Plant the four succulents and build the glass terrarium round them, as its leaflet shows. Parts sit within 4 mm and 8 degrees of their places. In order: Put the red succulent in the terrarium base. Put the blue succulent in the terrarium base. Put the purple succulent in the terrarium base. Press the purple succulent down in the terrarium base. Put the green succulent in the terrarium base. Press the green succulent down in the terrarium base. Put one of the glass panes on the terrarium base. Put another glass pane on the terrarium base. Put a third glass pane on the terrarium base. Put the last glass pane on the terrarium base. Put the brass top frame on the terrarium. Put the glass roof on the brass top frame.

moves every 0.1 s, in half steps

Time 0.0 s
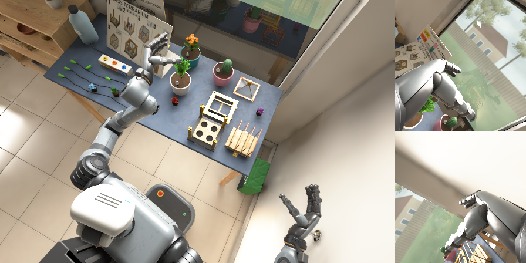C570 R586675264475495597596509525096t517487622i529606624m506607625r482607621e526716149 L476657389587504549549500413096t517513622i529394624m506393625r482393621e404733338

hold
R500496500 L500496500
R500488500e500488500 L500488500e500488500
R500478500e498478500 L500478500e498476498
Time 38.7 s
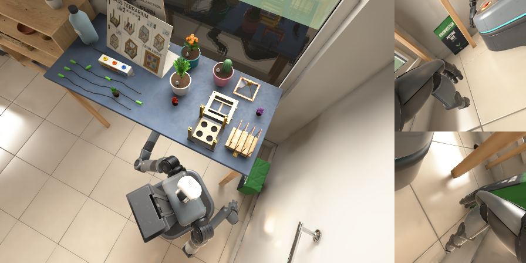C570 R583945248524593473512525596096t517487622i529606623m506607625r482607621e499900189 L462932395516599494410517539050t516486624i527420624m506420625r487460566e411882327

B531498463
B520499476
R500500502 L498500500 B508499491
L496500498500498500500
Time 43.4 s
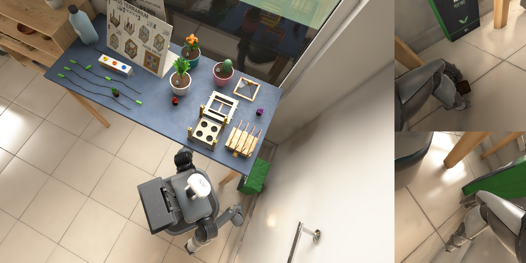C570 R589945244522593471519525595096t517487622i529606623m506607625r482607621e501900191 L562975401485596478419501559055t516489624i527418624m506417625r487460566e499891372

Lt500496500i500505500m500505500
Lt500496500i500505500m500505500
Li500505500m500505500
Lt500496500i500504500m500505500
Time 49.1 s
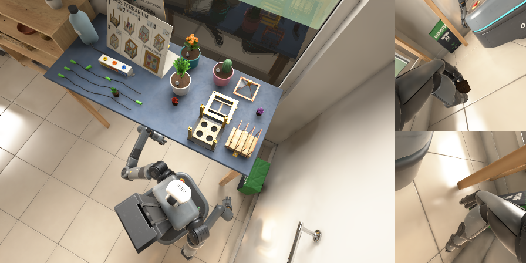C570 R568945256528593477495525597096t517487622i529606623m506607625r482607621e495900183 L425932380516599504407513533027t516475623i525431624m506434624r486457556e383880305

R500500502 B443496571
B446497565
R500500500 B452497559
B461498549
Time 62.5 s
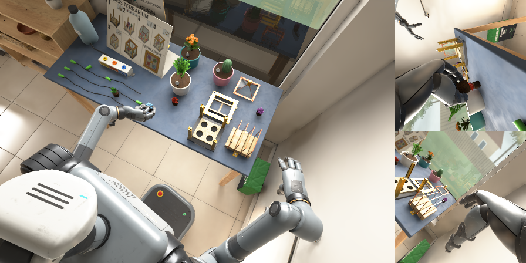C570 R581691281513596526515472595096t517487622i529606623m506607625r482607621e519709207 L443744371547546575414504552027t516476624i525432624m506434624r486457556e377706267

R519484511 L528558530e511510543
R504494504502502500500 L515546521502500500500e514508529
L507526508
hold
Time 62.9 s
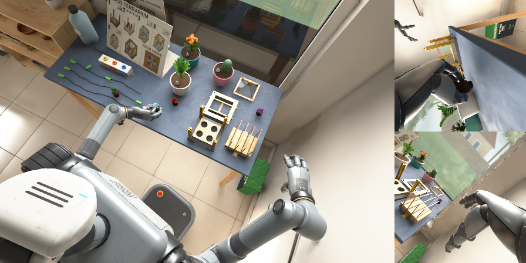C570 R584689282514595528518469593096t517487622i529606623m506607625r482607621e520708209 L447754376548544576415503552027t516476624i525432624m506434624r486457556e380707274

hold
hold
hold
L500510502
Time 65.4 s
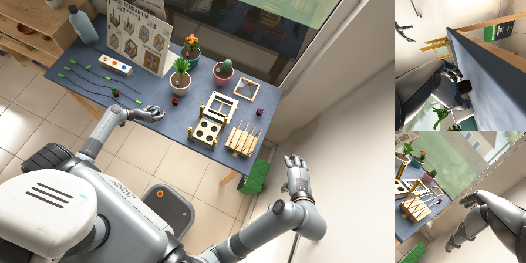C570 R584689282514595528518469593096t517487622i529606623m506607625r482607621e519708209 L447760376549545575415504553061t517492624i527415625m506415625r487459565e381708276

L480470469
L471458456
L469454452t500499500
R500500498 L475462460
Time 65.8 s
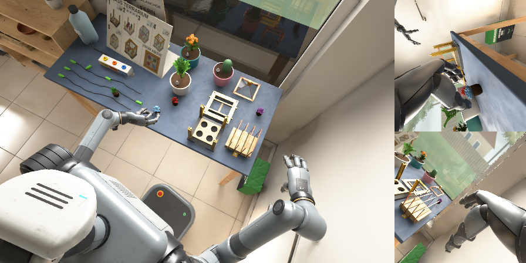C570 R584689282514595528518469593096t517487622i529606623m506607625r482607621e519708209 L441751367548545575415503553061t517492624i527415625m506415625r487460567e375705266

L484474475
L491488489
hold
hold
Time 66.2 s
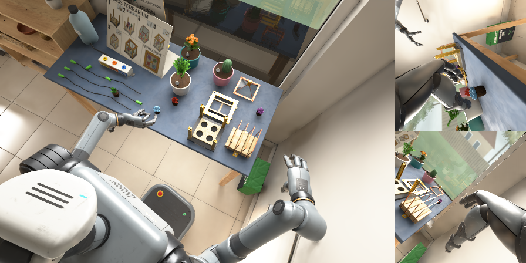C570 R584689282514595528518469593096t517487622i529606623m506607625r482607621e519708208 L440748364549545575415503553060t517492624i527415625m506415625r487460567e373703262

hold
hold
L506480504496500502500t500497500i500504500m500504500
L513460509488500507500t500496500i500505500m500505500
L523460519479500513500
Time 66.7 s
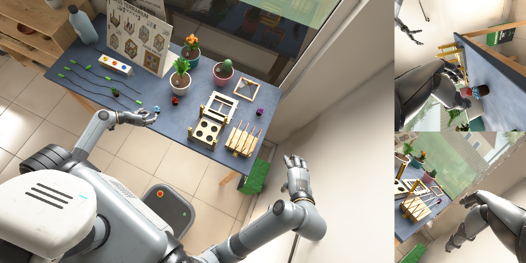C570 R584689282514595528518469593096t517487622i529606623m506607625r482607621e519708208 L441744365548549573415504553056t517490624i527418625m506418625r487460567e372702264

L536472528467502522500t500501500i500501500m500501500e495508571
L553480545456502531500t500496499i500502500m500502499r500500499e512514615
L570488558448504539500t500499500i500501500m500501500r500499500e534510656
L583492569447506544500t500497500i500502500m500502500
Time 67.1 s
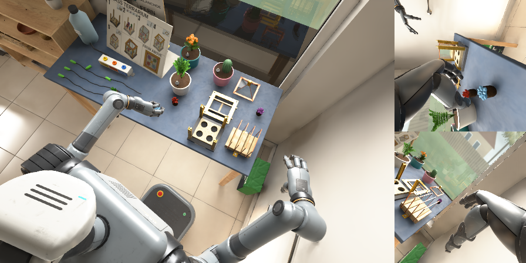C570 R584689282515595528518469593096t517487622i529606623m506607625r482607621e519709209 L452741373535577553416502554050t517487624i527420625m506420624r487460566e374704287

L587494574447506546500t499500500i500499500m500499500
L581494569451508545500i500499500m500499500
L568496558459508541500i500499500m500499500r500501500
L549504541470506530500
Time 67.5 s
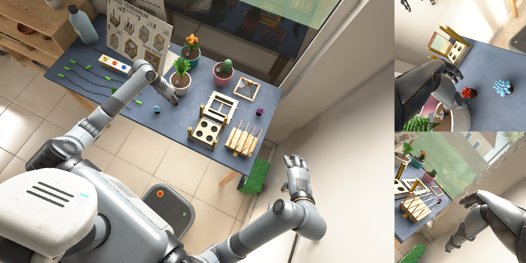C570 R584689282515595528518469594096t517487622i529606623m506607625r482607621e519708208 L468742386508598519420495560050t516487624i527420625m506420624r487459567e396696324

L532514524481502519500
L515512509493502509500
L502502502498500502500
L498500500500500500500
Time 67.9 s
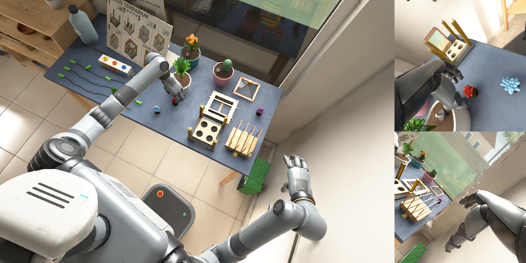C570 R584689282514595528518469593096t517487622i529606623m506607625r482607621e519708208 L472744389499600510422493562050t516487624i527420625m506420624r487460567e406691331

L500500500
hold
hold
L502508500
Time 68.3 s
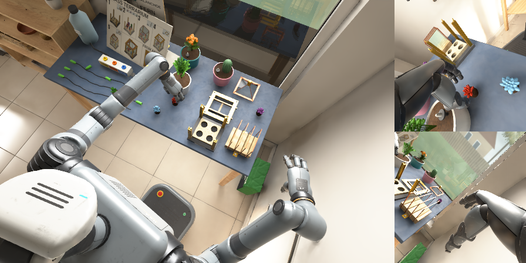C570 R584689282514595528518469593096t517487622i529606623m506607625r482607621e519708209 L472744389499600510422493562050t516487624i527420625m506420624r487460567e406691331

L500518500
L500530500
L502538500
L502542500
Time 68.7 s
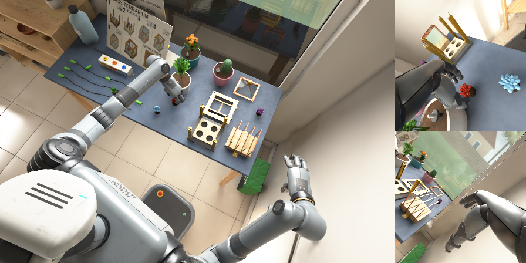C570 R584689282514595528518469593096t517487622i529606623m506607625r482607621e519708209 L472750389500600510422494562050t516487624i527420625m506420624r487460567e408691331

L500540500
L500530500502500500500
L500520500
L500510500
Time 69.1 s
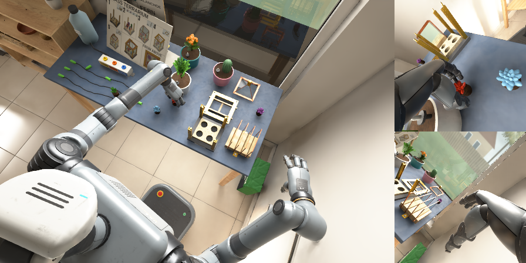C570 R584689282514595528518469593096t517487622i529606623m506607625r482607621e519708208 L473757389500599510422493562050t516487624i527420625m506420624r487460567e409692330

hold
L500500500
hold
Lt500497500i500503500m500503500
L500502500t500495500i500505500m500505500
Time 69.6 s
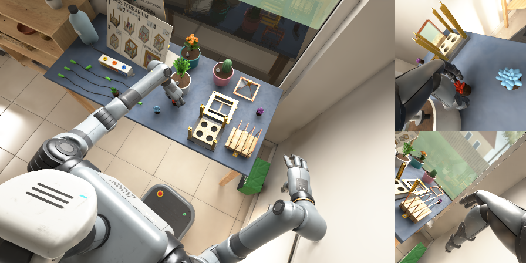C570 R584689282514595528518469593096t517487622i529606623m506607625r482607621e519708208 L473758389500599510422493562048t516486624i526421625m506421624r487460567e410692330

Lm500505500
L500502500t500495500i500505500m500505500
Lt500496500i500505500m500505500
Lt500496500i500505500m500505500
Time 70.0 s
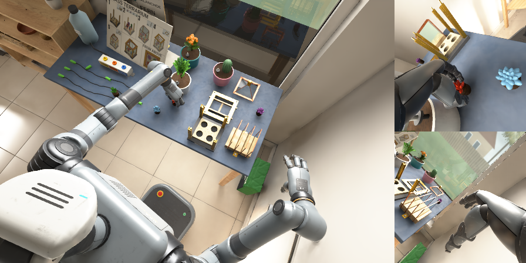C570 R584689282514595528518469593096t517487622i529606623m506607625r482607621e519708208 L473758389500599510422493562036t516480624i526427625m506427624r487460567e410692330

Lt500496500i500505500m500505500
Lt500496500i500505500m500505500
Lt500496500i500505500m500505500
Lt500496500i500505500m500505500
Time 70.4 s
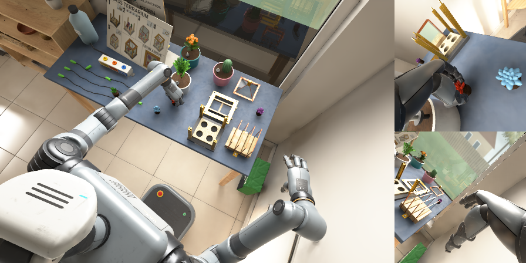C570 R584689282514595528518469593096t517487622i529606623m506607625r482607621e519708208 L473758389500599510422493562028t516477624i525433625m506433625r487460567e410692330

Lt501498500i500501500m500501500
L500496500t501491498i500503499m500503498r500499498
L500476500t502485496i500505498m500505497r500500497
L500452498t501484496i499507498m500507497
L500424496t501484496i499509498m500508498r500500497
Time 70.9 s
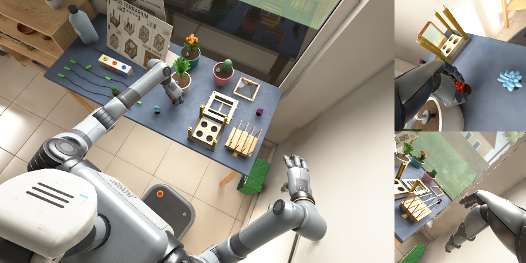C570 R584689282514595528518469594096t517487622i529606623m506607625r482607621e519708208 L473753389500599511422493562025t517474623i525432624m506433624r487460564e408692330

L503404492r500500497
L515408479500502500500r500500497
L529422460498506500500m500508497r500500497
L544440439498508500500
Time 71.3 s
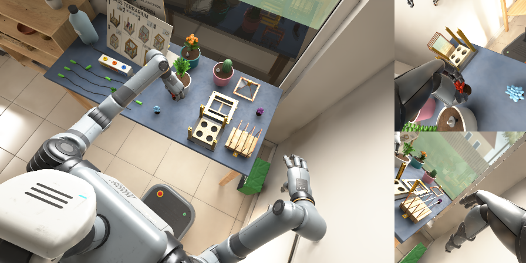C570 R584689282514595528518469593096t517487622i529606623m506607625r482607621e519708209 L476734384500599511423493563025t517475623i525433625m506433625r487460561e404691331

L557452424498510500500r500500497
L563460416498510500500
L563462414500510500500e527516482
L563464414500510500500r500499499e531514484
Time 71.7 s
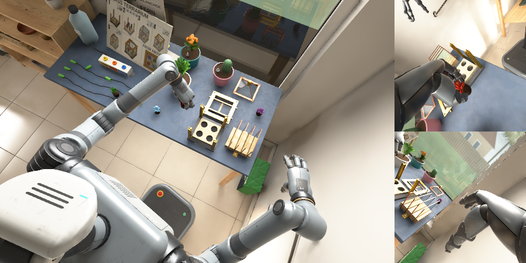C570 R584689282514595528518469594096t517487622i529606623m506607625r482607621e519708208 L488724367501599511427493568025t517475623i525433625m506433625r487460558e408694327

L563464414498512500500e533510488
L561466418500512500500e535506490
L559474420500510500500r500499499
L550498433498508500500
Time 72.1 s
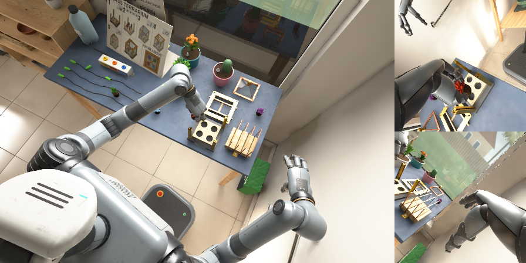C570 R584689282514595528518469593096t517487622i529606623m506607625r482607621e519708208 L501717349501599511433493574025t517475623i525433625m506433625r487459557e415696325

L535522452498506500500
L520536473
L507538488500502498500
L502524496
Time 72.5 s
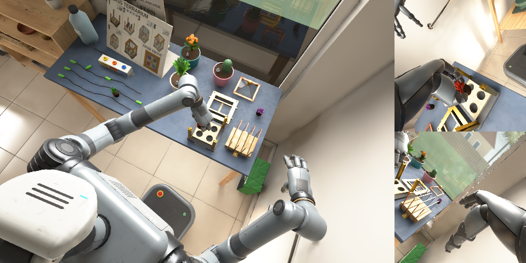C570 R584689282514595528518469593096t517487622i529606623m506607625r482607621e519708208 L507724342502599510435493576025t517475623i525433625m506433625r487458557e417698322

L500508498
L500500500
hold
hold
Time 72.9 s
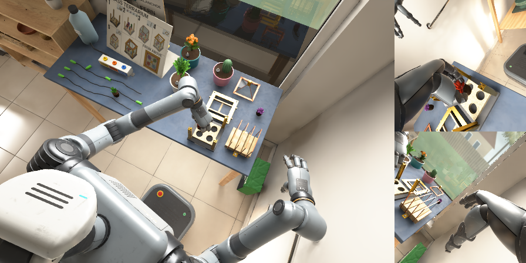C570 R584689282514595528518469593096t517487622i529606623m506607625r482607621e519708208 L507725342502599510435494576025t517475623i525433625m506433625r487458557e417698322

hold
L498516502
L498536502
L498554502500500502500
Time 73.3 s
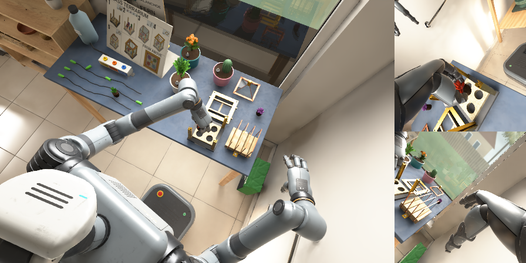C570 R584689282514595528518469593096t517487622i529606623m506607625r482607621e519708208 L507730342502599510435494576025t517475623i525433625m506433625r487458557e417699321

L498564502
L498570500
L500570500
L500566500
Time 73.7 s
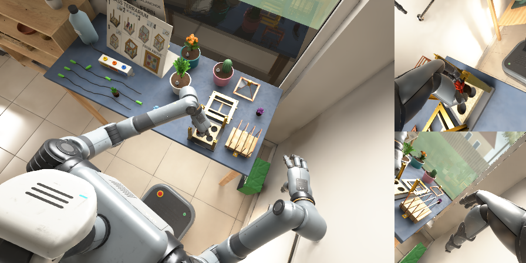C570 R584689282514595528518469593096t517487622i529606623m506607625r482607621e519708208 L507745342501600510436493576025t517475623i525433625m506433625r487458557e416700319

L498558500
L498542500
L500528500
L500514500
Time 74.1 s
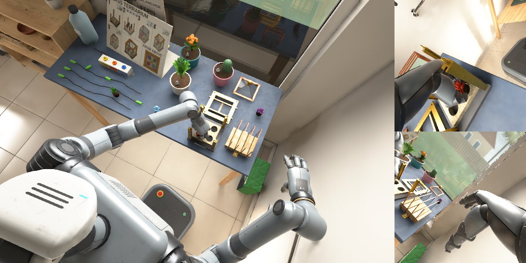C570 R584689282514595528518469593096t517487622i529606623m506607625r482607621e519708208 L507753342501600510435493576025t516475623i525433625m506434624r487458557e416701317

hold
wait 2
Lt500492499i500504499m500504499
L500500500t499500500i500501500m500501500
Lt500501500i500499500m500499500
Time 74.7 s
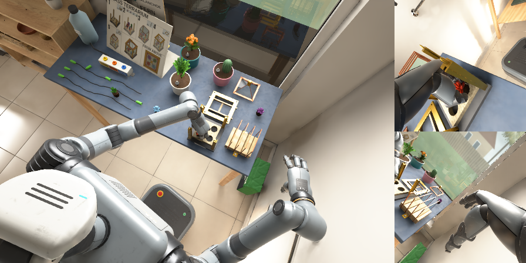C570 R584689282514595528518469593096t517487622i529606623m506607625r482607621e519708208 L507753342502599510435493576026t516476624i525433625m506433625r487458557e416701317

L500500500t500501500i500498500m500498500
Lt501501500i500497500m500497500
Lt500502500i500497500m500497500
Lt500509500i501491500m500491500r500501504
Lt500511500i501490500m500490500r500501505
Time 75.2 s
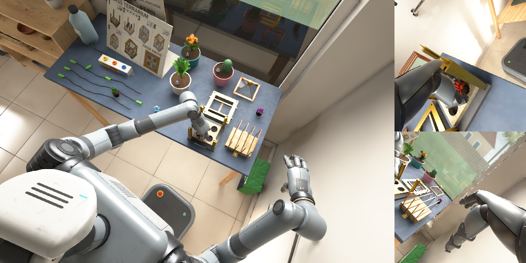C570 R584689282514595528518469593096t517487622i529606623m506607625r482607621e519708208 L507753342502599510435493576034t516479624i526429625m506429625r487458557e416701317

Lt500508500i501490500r500501505
Li501493500r500501506
Li500495500
L500492500m500499500r500500504
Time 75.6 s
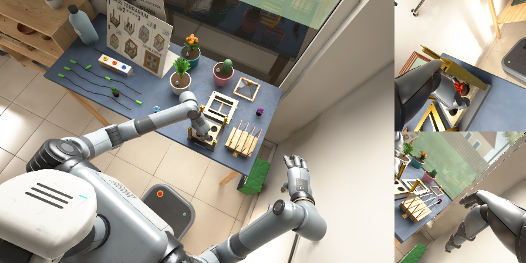C570 R584689282514595528518469593096t517487622i529606623m506607625r482607621e519708208 L507753342502599510435493576051t516487624i527419625m506421625r487460565e416701317

L500470500
L500440500t501499500i500501500e498500504
L498406500500498500500i500502500e499496508
L490386505500498498500i500503500
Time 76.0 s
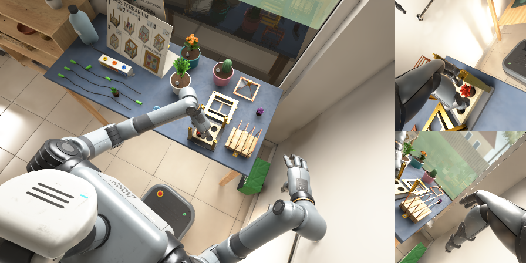C570 R584689282514595528518469593096t517487622i529606623m506607625r482607621e520709209 L507741342502599510435494576051t517487624i527418625m506420625r487460566e416701318

L479380511502496496500
L461392521501492492500
L438422532505488484500
L417462544509484477500e420518471
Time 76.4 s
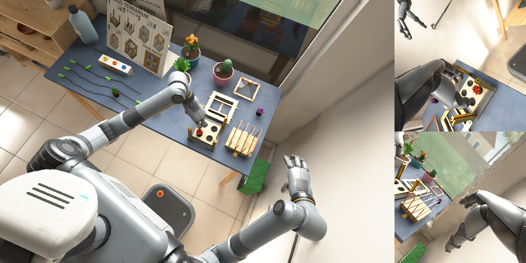C570 R584689282514595528518469593096t517487622i529606623m506607625r482607621e519708208 L499719347509599513430496572050t517486624i527420625m506420625r487460566e409699321

L395498555514480475500e402524448
L386528560513476481500e402518438
L390550561505476492500e420508447
L396560561494476504500e446500469
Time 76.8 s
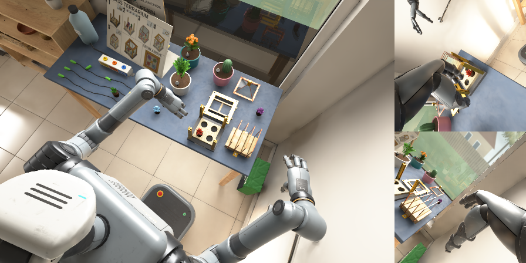C570 R584689282514595528518469593096t517487622i529606623m506607625r482607621e520708209 L476723359519595523419501559050t517486624i527420625m506420625r487460566e389703309

L400564563483476515500e468492494
L404564562473476520500
L414562558471478518500
L427556547475482514500
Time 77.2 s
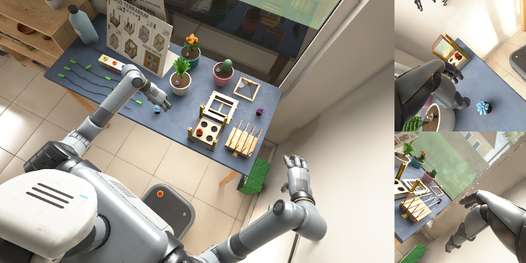C570 R584689282514595528518469593096t517487622i529606623m506607625r482607621e519708208 L455737372504600508410500544050t517486624i527420625m506420625r487460566e384701311

L450546531484488507500
L471532516492494505500
L490514505
L500504500
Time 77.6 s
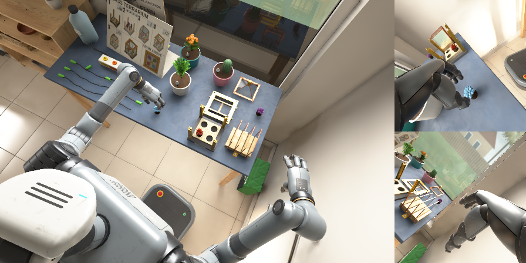C570 R584689282514595528518469593096t517487622i529606623m506607625r482607621e519708208 L447744376500600500408500539050t517486624i527420625m506420625r487460566e384700313

hold
hold
L502508500
L504518500
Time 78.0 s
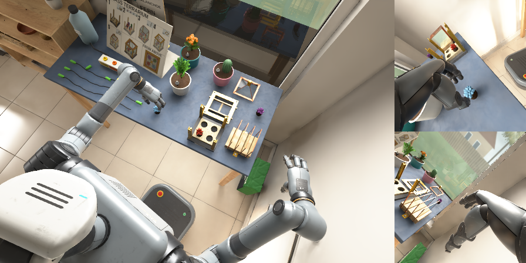C570 R584689282514595528518469593096t517487622i529606623m506607625r482607621e519708208 L448745376500600501408500539050t517486624i527420625m506420625r487460566e385700313

L504530502
L502538502
L500542500
L500540500
